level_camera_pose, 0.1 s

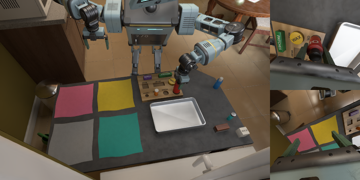R -235 613 762, 0 100 0, 100 0 -4, 110. L 278 822 629, -1 100 0, 15 1 -99, 47. Base. Camera 925, -1 81 58, 100 1 0
R441653441500600500600500496110 L569705407499600500515501401047 B500500500

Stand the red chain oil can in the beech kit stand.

L570706407499600500515501401045
